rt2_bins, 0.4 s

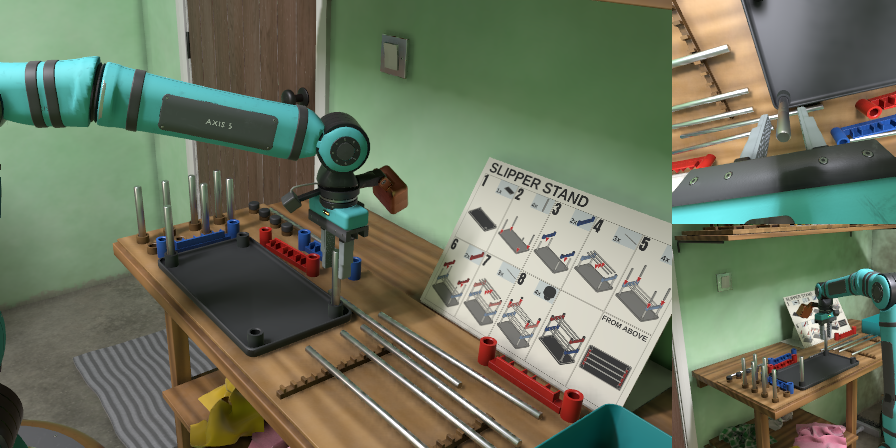R 699 -42 117, 0 0 -100, -36 93 0, 38. Base. Camera 428 -1048 671, 23 88 -41, 97 -25 2

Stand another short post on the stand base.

0 127 130 165 128 128 128 167 128 128 128
